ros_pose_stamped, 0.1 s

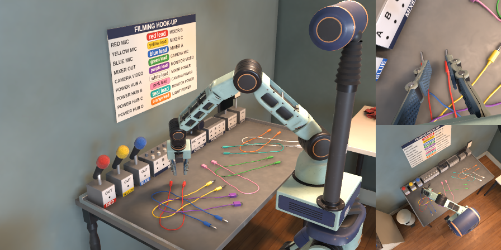R 564 134 79, 28 -35 -90, -77 -63 1, 32. Base. Camera -361 1251 899, 57 -73 -39, -79 -61 -3
pose: {position: {x: 0.5642, y: 0.1335, z: 0.0789}, orientation: {x: 0.880, y: -0.416, z: 0.205, w: 0.102}}
gripper: {position: 0.0319}
base: {forward: 0.0000, left: 0.0000, turn_left: 0.000}

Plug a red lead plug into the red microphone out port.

pose: {position: {x: 0.5821, y: 0.1513, z: 0.0646}, orientation: {x: 0.869, y: -0.424, z: 0.229, w: 0.115}}
